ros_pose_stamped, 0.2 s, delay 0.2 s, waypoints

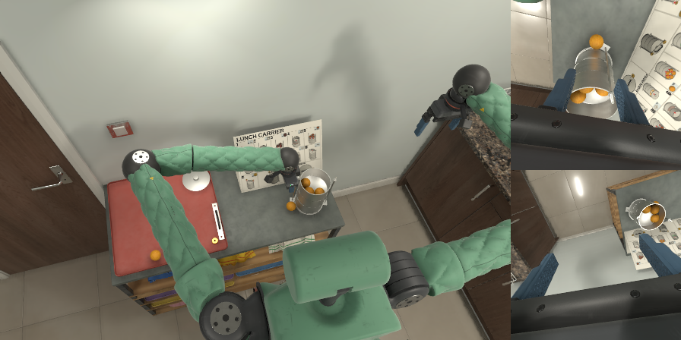R 473 -511 694, 0 0 -100, 0 100 0, 110. L 586 -111 284, 3 -16 -99, 100 2 3, 53. Base. Camera -71 227 1611, 49 -14 -86, -23 -97 3
right_pose: {position: {x: 0.4731, y: -0.5107, z: 0.6944}, orientation: {x: 0.000, y: 1.000, z: 0.001, w: 0.001}}
right_gripper: {position: 0.1100}
left_pose: {position: {x: 0.5864, y: -0.1105, z: 0.2844}, orientation: {x: 0.697, y: 0.712, z: -0.046, w: 0.066}}
left_gripper: {position: 0.0527}
base: {forward: 0.0000, left: 0.0000, turn_left: 0.000}

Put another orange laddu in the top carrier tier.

right_pose: {position: {x: 0.4733, y: -0.5108, z: 0.6944}, orientation: {x: 0.000, y: 1.000, z: -0.001, w: -0.001}}
left_pose: {position: {x: 0.5893, y: -0.0922, z: 0.2738}, orientation: {x: 0.802, y: 0.594, z: -0.025, w: 0.068}}
base: {forward: 0.0001, left: -0.0001, turn_left: -0.001}
